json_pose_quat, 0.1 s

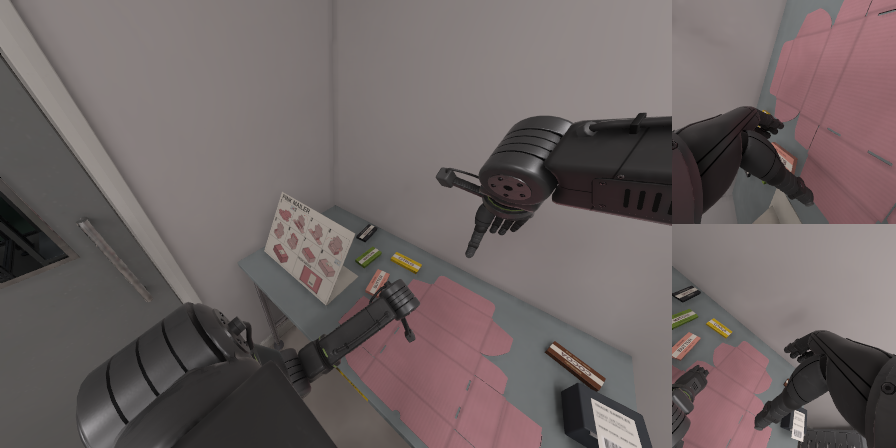R 520 92 490, 0 0 -100, 100 0 0, 81, tips 13 -10 103, 18 89 104, 3 90 105, -11 90 102, -24 88 86. L 512 204 142, -2 39 -92, -96 24 12, 81, tips 13 10 103, 18 -89 104, 3 -90 105, -11 -90 102, -24 -88 86. Base. Head 44 38. Camera 118 65 761, 56 55 -61, 70 -71 0
{"right": {"position": [0.520, 0.092, 0.490], "rotation": [0.000, -0.708, -0.707, 0.002], "gripper": 0.081, "thumb": [0.013, -0.010, 0.103], "index": [0.018, 0.089, 0.104], "middle": [0.003, 0.090, 0.105], "ring": [-0.011, 0.090, 0.102], "little": [-0.024, 0.088, 0.086]}, "left": {"position": [0.512, 0.204, 0.142], "rotation": [0.114, -0.594, 0.779, 0.165], "gripper": 0.081, "thumb": [0.013, 0.010, 0.103], "index": [0.018, -0.089, 0.104], "middle": [0.003, -0.090, 0.105], "ring": [-0.011, -0.090, 0.102], "little": [-0.024, -0.088, 0.086]}, "base": [0.000, 0.000, 0.000], "head": [0.775, 0.655]}

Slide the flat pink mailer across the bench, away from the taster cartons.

{"right": {"position": [0.519, 0.091, 0.491], "rotation": [0.000, -0.707, -0.707, 0.001]}, "left": {"position": [0.511, 0.203, 0.143], "rotation": [0.115, -0.594, 0.779, 0.166]}, "base": [0.008, 0.031, 0.016]}
